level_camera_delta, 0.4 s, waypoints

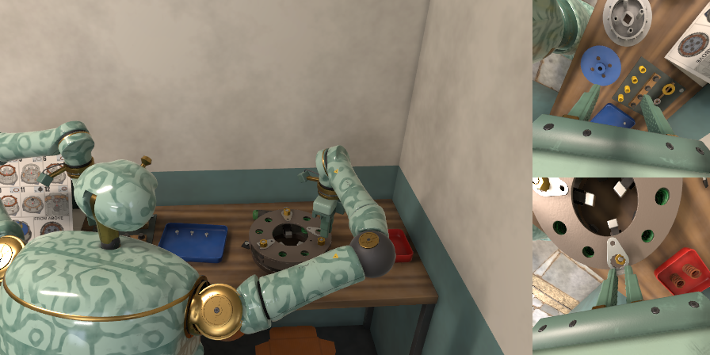R 172 844 1036, 0 100 1, 46 -1 89, 13. L -434 785 1026, 0 100 0, -41 0 91, 66. Base. Camera 991, 1 55 84, 100 -2 0

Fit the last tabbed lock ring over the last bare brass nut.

R510518498499499498487 L500500500 B500500500
